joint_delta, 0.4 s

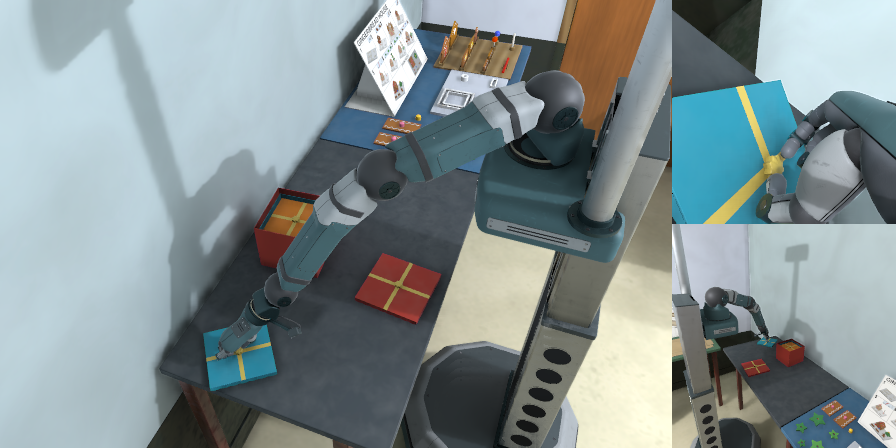R joints -36 101 46 -10 -29, 617 403 17, 31 -14 -94, 52 85 4, 11, tips 17 26 107, 18 62 108, 6 43 72. Torso joints 905. Base. Camera 55 996 1213, 30 -64 -71, -92 -38 -4

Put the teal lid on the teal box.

R502509493498499494t500504499i501493498m500500500 B500500500
